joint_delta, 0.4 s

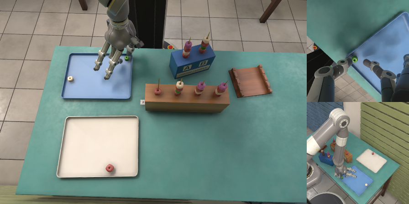R joints 6 52 4 142 22 -19 17, 348 -12 843, 4 -3 -100, 85 -52 5, 31, tips 0 -28 175, 30 124 157, 0 26 178, -30 124 157. Torso joints 915. Base. Camera 797 184 1512, -36 -5 -93, -17 98 1

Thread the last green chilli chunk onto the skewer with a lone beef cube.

R506502493481490517490499t500500500i500499501m500500500r500500500 B500500500
